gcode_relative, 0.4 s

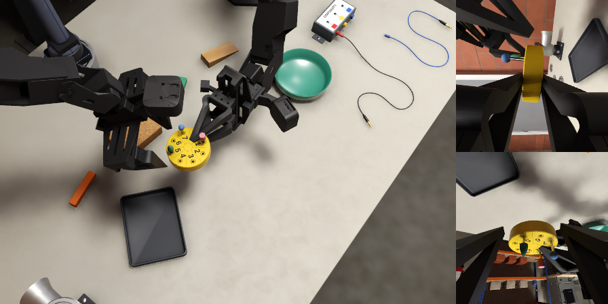R 322 -20 152, 38 36 -85, -66 75 2, 66. L 348 28 140, 17 -98 -3, 4 4 -100, 17. Camera 600 -196 807, -28 33 -90, 70 71 4

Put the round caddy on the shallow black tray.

T1 G91 G1 X1.0 Y1.7 Z0.5 A0.4 B-0.4 C0.1 S65.9
T2 G91 G1 X0.0 Y0.0 Z0.0 A0.0 B0.0 C0.0 S13.8
